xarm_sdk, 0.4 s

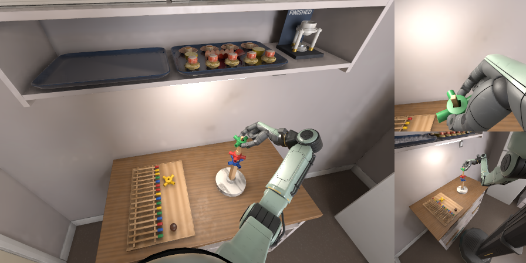R 618 -331 373, 17 76 -63, 98 -19 3, 22, tips 19 27 149, 20 82 150, 8 54 76, -14 51 68. Base. Head -11 43. Camera 111 -17 948, 72 -14 -68, -19 -98 0
arm.set_servo_cartesian([618.2, -330.6, 372.8, 176.9, -50.7, 81.3])
arm.set_gripper_position(161)
arm.move_thumb(19.4, 26.9, 148.6)
arm.move_index(20.0, 82.0, 149.5)
arm.move_middle(8.2, 53.7, 76.1)
arm.move_ring(-13.5, 50.8, 67.8)
base.move(0.0, 0.0, 0.0)
head.move(-11.0, 43.1)

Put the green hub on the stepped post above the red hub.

arm.set_servo_cartesian([620.3, -328.0, 368.4, 177.3, -49.8, 81.0])
arm.set_gripper_position(48)
arm.move_thumb(19.6, 36.2, 146.4)
arm.move_index(21.0, 73.6, 147.6)
arm.move_middle(8.2, 53.7, 76.0)
arm.move_ring(-13.5, 50.9, 67.7)
base.move(0.1, 0.0, 0.0)
